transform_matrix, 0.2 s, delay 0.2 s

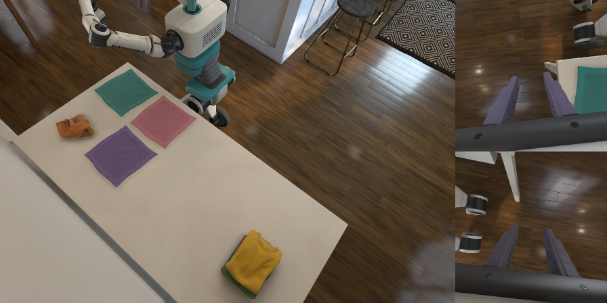R 483 -12 992, 0 37 -93, 100 0 0, 45. L 481 287 991, 0 -20 -98, -100 1 0, 45. Base. Camera -822 1020 2128, 22 -42 -88, -80 -60 9
right matrix: 0.001 1.000 0.000 0.483 0.928 -0.001 0.374 -0.012 0.374 0.000 -0.928 0.992; gripper: 0.045
left matrix: -0.007 -1.000 -0.003 0.481 -0.979 0.007 -0.203 0.287 0.203 0.001 -0.979 0.991; gripper: 0.045
base: 0.000 0.000 0.000

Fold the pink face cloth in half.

right matrix: 0.001 1.000 0.000 0.483 0.928 -0.001 0.373 -0.011 0.373 0.000 -0.928 0.992
left matrix: -0.007 -1.000 -0.003 0.482 -0.979 0.007 -0.203 0.287 0.203 0.001 -0.979 0.991
base: 0.006 0.000 0.092
